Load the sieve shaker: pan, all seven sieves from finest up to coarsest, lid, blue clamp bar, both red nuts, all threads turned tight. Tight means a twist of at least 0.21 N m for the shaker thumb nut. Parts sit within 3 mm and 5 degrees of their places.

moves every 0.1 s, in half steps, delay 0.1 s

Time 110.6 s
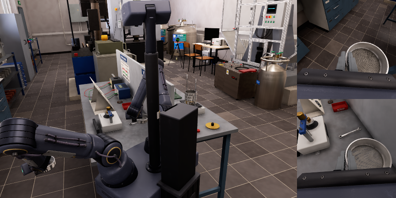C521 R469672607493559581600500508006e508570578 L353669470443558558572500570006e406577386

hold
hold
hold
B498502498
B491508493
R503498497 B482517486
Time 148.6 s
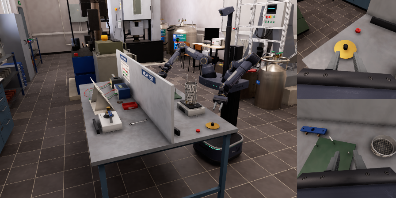C521 R513679840442563450439507579035e596598913 L631684655455557431416500555035e708591695

R428546559497506519500
R431544556497506519500
R445536547497506516500
R461528535496506513500
R480512517
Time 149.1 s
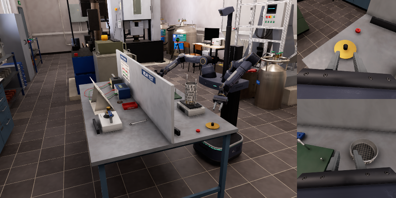C521 R496690853430553451443501582035e599630921 L631685655455557431416500555035e708591695

R493502505
hold
hold
hold
hold
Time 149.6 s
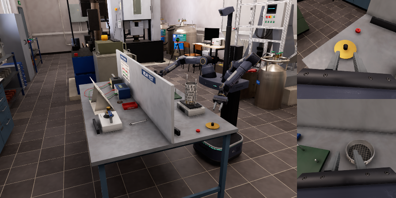C521 R495691854430552451443500582035e599632921 L631685655455557431416500555035e708591695

R504496498
hold
R503498497
hold
hold
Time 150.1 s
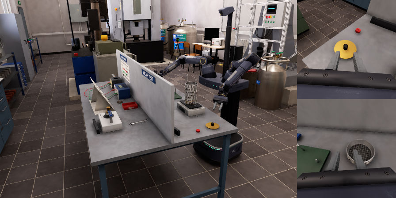C521 R496691853430552451443500582035e598631921 L631685655455557431416500555035e708591695

hold
R484506488
R466516475
R456526469
R454532470
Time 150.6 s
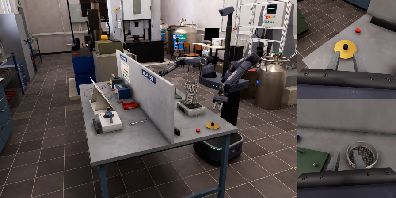C521 R489694849430552451443500582035e594637916 L631685655455557431416500555035e708591695

R463540475
R476544484
R491540495
R499530499
R503516500
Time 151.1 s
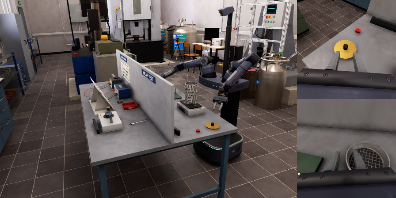C521 R483705845430552451443500582035e591651907 L631685655455557431416500555035e708591695

R503504500
R501498501
R501496501501500501465
hold
hold
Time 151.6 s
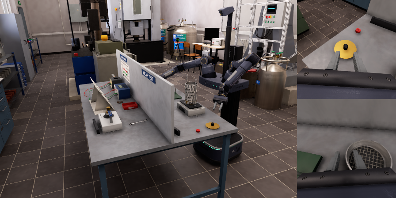C521 R483705845430552451443500582035e591651907 L631685655455557431416500555035e708591695

hold
hold
hold
hold
hold
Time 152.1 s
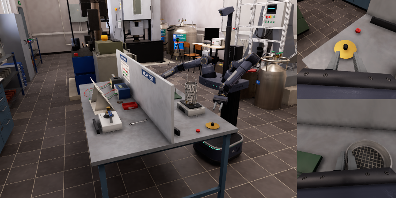C521 R483705845430552451443500582006e591651907 L631685655455557431416500555035e708591695

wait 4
R501498501
hold
hold
R504472498
R509444492500498500500
R523420477500494500500
R536412463500492500500
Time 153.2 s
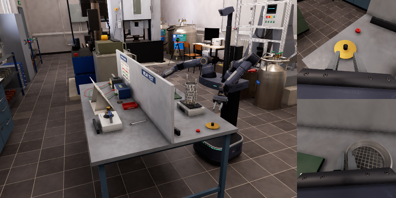C521 R485698844430552451442500582006e590641910 L631685655455557431416500555035e708591695

R544410454500490500500
R549414448500486500500
R554418446500486500500
R556420443500486500500
R558420441500486500500
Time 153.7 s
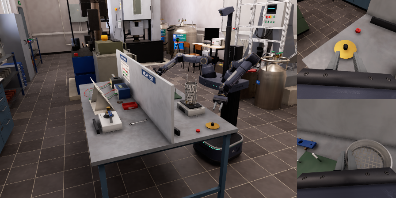C521 R497675831436552444434500575006e590615912 L631685655455557431416500555035e708591695

R559422440500486500500
R557426439499486501500e506430484
R559428437499486501500e507430480
R562432437500488500500e509432475
R564434434500488500500
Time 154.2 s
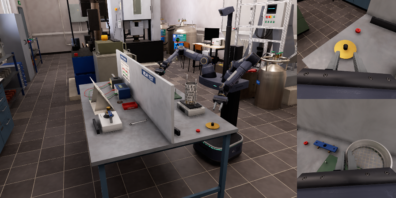C521 R512655814443552436425500566006e593595908 L631685655455557431416500555035e708591695

R566440433500488500500
R567444431500490500500
R568446430501492501500e514428451
R571448429501492501500e509452463
R571454429500492500500
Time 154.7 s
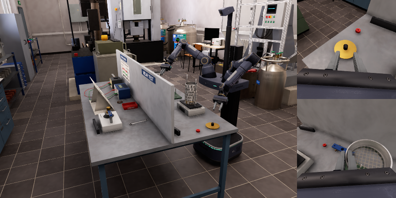C521 R530640796449552432420500559006e596578897 L631685655455557431416500555035e708591695

R568458430497494500500
R571462427499496501500
R572462425500496500500
R572464425500496500500e481498459
R575466425500496500500e478500453
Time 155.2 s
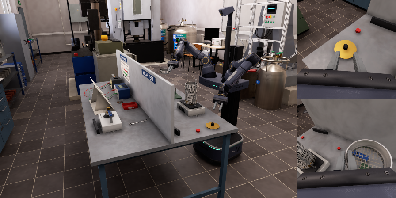C521 R549630776453552429417500555006e594575889 L631685655455557431416500555035e708591695

R574472426500496500500
R572474425
R574476424
R574476426499498501500
R572478428e484504422
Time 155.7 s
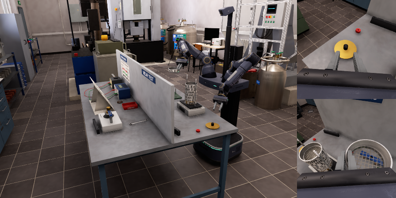C521 R568623755454552428416500554006e589574871 L631685655455557431416500555035e708591695

R574478424500498500500e488506411
R574482424e495504407
R574482424e500502404
R572486425
R572488425499498501500
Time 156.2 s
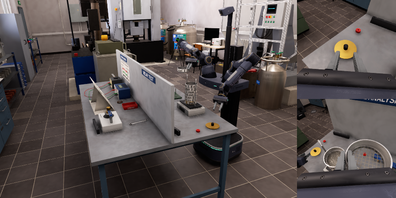C521 R588618734455552428415500553006e588574846 L631685655455557431416500555035e708591695

R573494421
R567504425500498500500
R553524438
R533542454e508536437
R505564470497498500500
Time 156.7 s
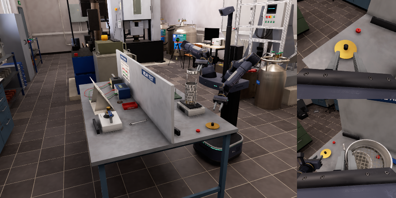C521 R605621713456552427414500552006e593579823 L631685655455557431416500555035e708591695

R479578484
R465568491500498500500
R467542492
R481518497
R496502502
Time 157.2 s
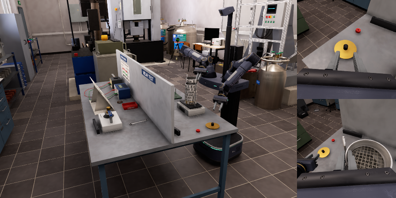C521 R599637708457552426414500551006e590588820 L631685655455557431416500555035e708591695

hold
hold
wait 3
R500498506
hold
hold
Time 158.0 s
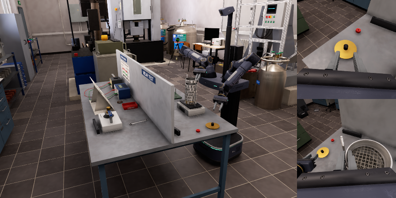C521 R599637709457552426414500551006e590588820 L631685655455557431416500555035e708591695

hold
R500506503
R500514503499500499500
R500518503
R500514503500500500512
R500506503500500500500
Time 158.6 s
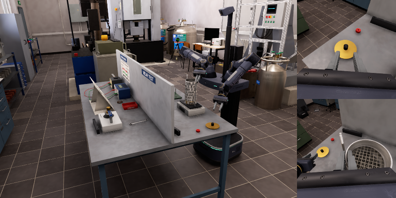C521 R599641709457552426414501551006e589590819 L631685655455557431416500555035e708591695

hold
hold
hold
hold
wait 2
R502476504 L491510486497498500510
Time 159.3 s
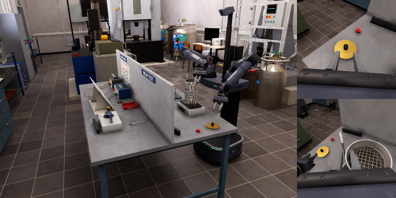C521 R599641708457552426414501551018e589590819 L631685655455557431416500555035e708591695

R500454508500500500517 L483524471496498502500
R500452533500496500500 L480528469495500503500
R501462562501492501500 L484522473
R501478589501488501500e478472585 L491510486
R500494599501486501500e477480598 L496500499499500501500
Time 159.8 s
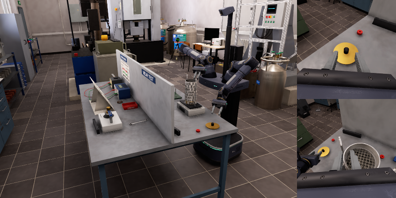C521 R599632717460552425412500547023e587582832 L627691647455554429416500554045e705600692

R496510604501486501500e480484603 L500498503
R495522605503484500500e485490607
R493530601501484499500
R488540597501484499500
R487544596501482499500
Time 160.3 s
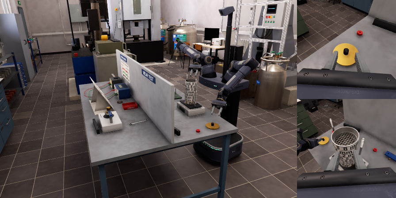C521 R597637745471553421406499534035e583580861 L627691647454554429416500554045e705600692

R488542594504482498500
R487542596504480498500
R488540589504482498500
R490534571504486498500
R493522550504488498500
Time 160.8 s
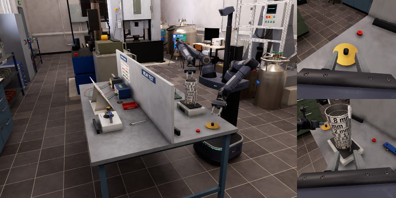C521 R593648769485556419402500518035e589580886 L626691647454554429416500554045e705600692

R496512529
hold
hold
hold
hold
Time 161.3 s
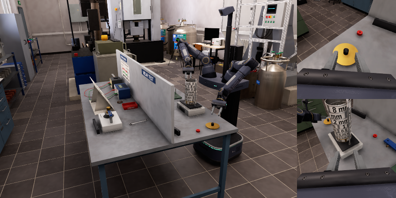C521 R592650774488557419401500514035e591578889 L626691647454554429416500554045e705600692

hold
hold
R500500500
hold
R501500501
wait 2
L491508484
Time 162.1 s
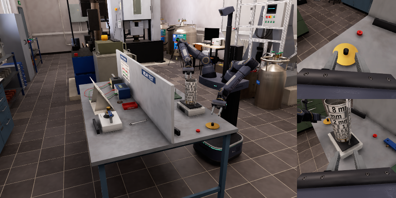C521 R592651773488557419401500514035e591578889 L626691647454554429416500554045e705600692

L478516464
L472526456
L472532456
L477542466
L485544478
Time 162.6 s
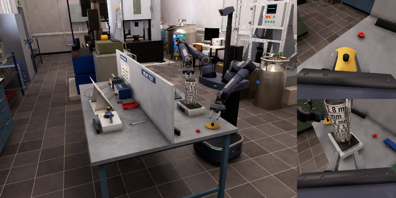C521 R592651773488557419401500514035e591578889 L620697637454554429416500554045e699610690

L495540490
L500530497
L501516501
hold
hold
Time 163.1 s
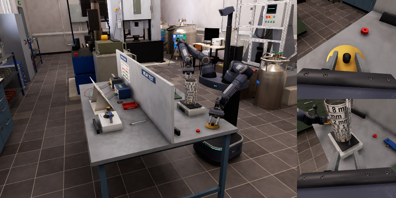C521 R592651773488557419401500514035e591578889 L619706635454554429416500554045e698617690

L501498501500500500460
L501498501500500500460
L501498501500500500460
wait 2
L500498503500500500469
hold
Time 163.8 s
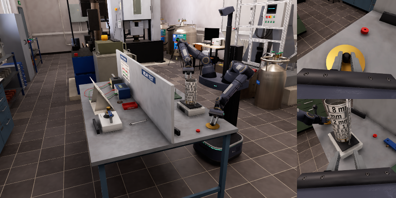C521 R592651773488557419401500514035e591578889 L619706635454554429416500554020e698617690

hold
L501498501
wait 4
L502472504
L502444513
L502422531500502500500
L504414552500506500500
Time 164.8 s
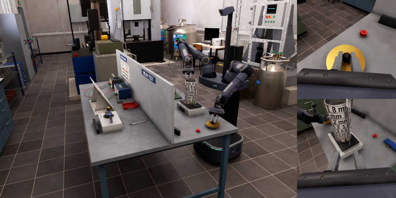C521 R592651773488557419401500514035e591578889 L619698637454554429416500554020e700608691

L505416566500506500500
L506422575500506500500
L504428579499508501500e510426528
L506430583499508501500e509428532
L506432586500508500500e510434533
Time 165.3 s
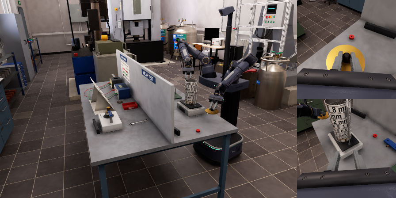C521 R592651773488557419401500514035e591578889 L620678656450554432420500560020e704587698

L505432588500508500500
L505434588500508500500
L505434588500508500500
L503434586500510500500
L502432588500510500500
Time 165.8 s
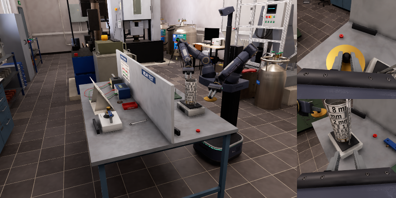C521 R592651773488557419401500514035e591578889 L622660679445554436424500565020e707569709

L502434585500508500500
L500432584500508500500
L499432585500510500500
L496432585500512500500
L492432584500512500500
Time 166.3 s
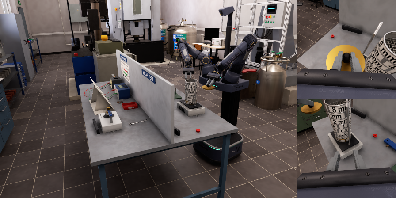C521 R592651773488557419401500514035e591578889 L622642702440554441430500572020e712553727

L485432583499512501500
L467438575499514501500
L450448562500516500500
L428470532500518500500
L412492505501518501500
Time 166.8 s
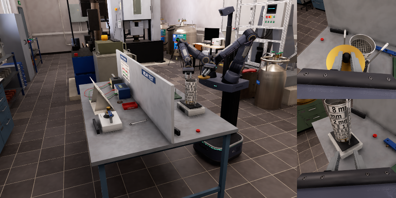C521 R592651774488557419401500514035e591578888 L612626721433554449440501580020e712549734

L406510488501516501500
L408516483500514500500
L430518483499508501500e442542451
L451516486499504501500e455536463
L475510491
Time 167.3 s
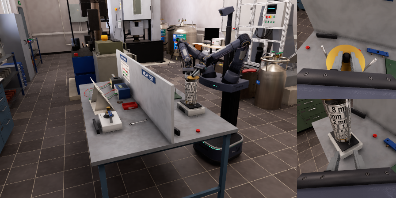C521 R592651773488557419401500514035e591578889 L589630718427554458450500587020e696560720

hold
hold
hold
hold
hold
L503498500
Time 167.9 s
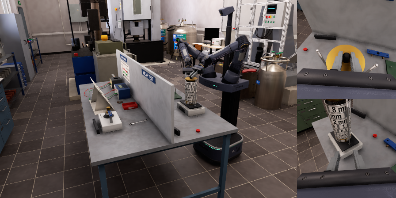C521 R592651774488557419401500514035e591578889 L587631717427554458450500587020e695560720

L504498498
hold
hold
hold
L503508503
L504516504
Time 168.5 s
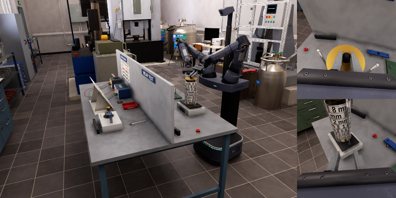C521 R592651774488557419401500514035e591578889 L588632717427554458450500587020e695561719

L503518503
L501516501501500501520
hold
hold
hold
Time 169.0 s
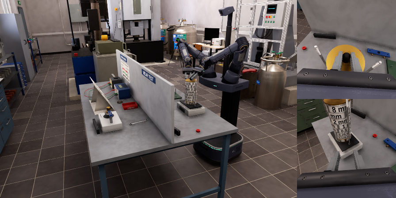C521 R592651774488557419401500514035e591578889 L588635717427554458450500587023e693562718

hold
hold
hold
L503498500
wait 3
L515480508
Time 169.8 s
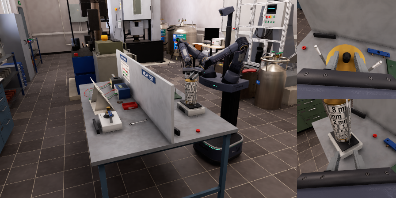C521 R592651774488557419401500514035e591578889 L588635717427554458450499587040e693562718

L529462513
L544458507
L556468494500502500500
L569492468
L576516445500502500500
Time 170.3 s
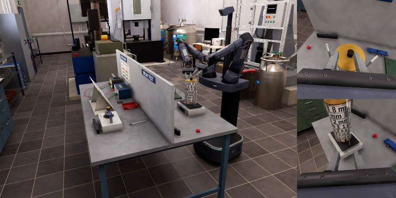C521 R592651774488557419401500514035e591578889 L600628716426554459451499587040e708553727

L574536432
L570546431501502499500
L564554431501504496500
L560560430
L554562433501502496500
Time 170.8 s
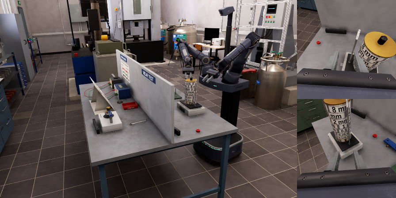C521 R592651774488557419401500514035e591578889 L618641697426555461453500588040e720556724

L553566432500502494500
L553570435
L553570438500502500500
L552568439
L550566440
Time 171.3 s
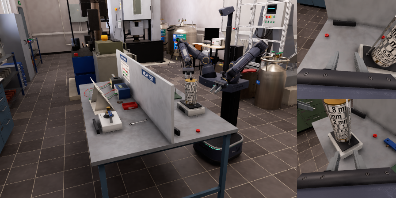C521 R592651773488557419401500514035e591578889 L632660679427557463455500589040e733574710

L540552455
L531538469
L516518485
hold
hold
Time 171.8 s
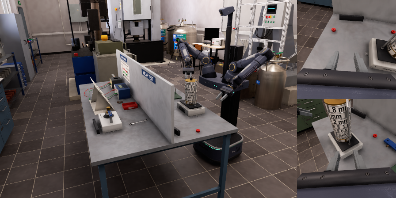C521 R592651773488557419401500514035e591578889 L639669671427557463455500589040e741585706

hold
hold
hold
L499496504
hold
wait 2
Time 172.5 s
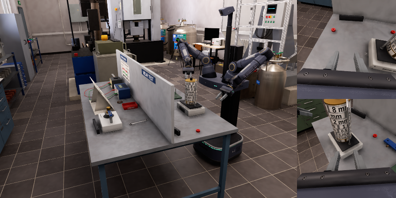C521 R592651773488557419401500514035e591578889 L638668672427557463455500589040e740584706

B502502498
B510508493
B521516486
L498504496 B531523479
B540529472
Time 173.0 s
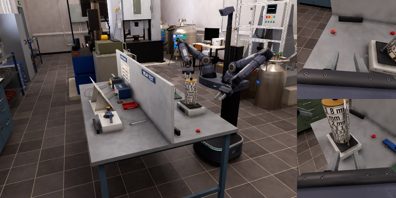C521 R589650770486557419401500517035e590578883 L631668667426557465457500590040e732584695

B546533468
B549536467
B549537466
B548535466
B544532470
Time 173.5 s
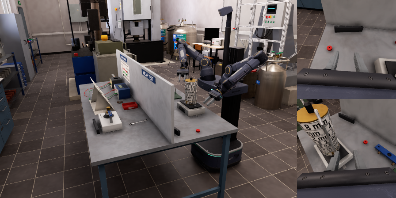C521 R570651754476557422404500529035e585578866 L600668647422557474469500595040e702584662

B536526476
B526519482
B516512488
hold
hold
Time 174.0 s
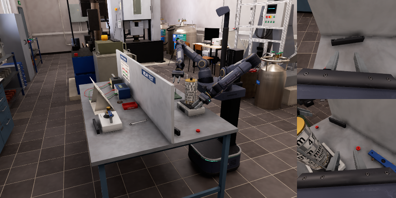C521 R558651746471557424407500536035e582578859 L580669637421557480475500597040e687584648

hold
hold
hold
hold
hold
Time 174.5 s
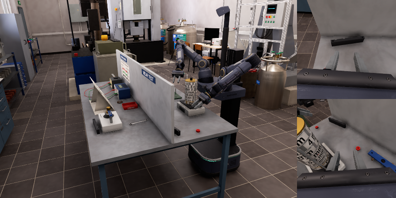C521 R558651746471557423407500536035e582578859 L580668637421557480475500597040e687584648

R489512503508494500530
R472526504517488499500
R465530503518486500500
R463528505520486502500
R462528506521486500500e514442394
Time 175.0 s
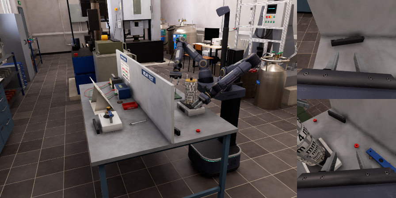C521 R552656747477566428404497528065e585564842 L580668637421557480475500597040e687584648

R455534508524486500500e504462394
R448544513530482500500e494482390
R443546513533480500500e487498395
R441548515535480499500e480512402
R443546516534480501500e476524409
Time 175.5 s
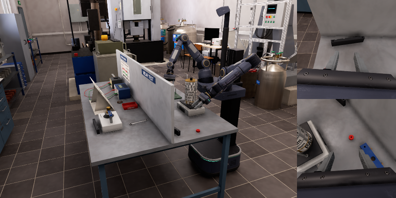C521 R538667748488582444401492509065e583561814 L580668637421557480475500597040e687584648

R441546515534478501500e474534415
R440546513533478500500e470544420
R443544513531480501500
R441544512531480501500
R441544512531480501500
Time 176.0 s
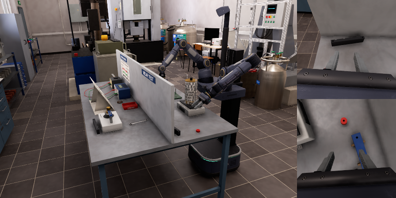C521 R522679751497596471401493487065e575573793 L580668637421557480475500597040e687584648

R440544513531478501500
R443540513530480500500
R452532511526484501500
R465524509518488500500
R482512505510492501500
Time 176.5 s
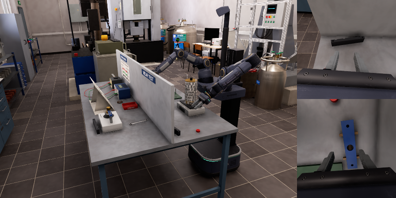C521 R507690754500600497405499468065e569591781 L580668637421557480475500597040e687584648

R493504505
hold
hold
R500522503499502501500
R499546501
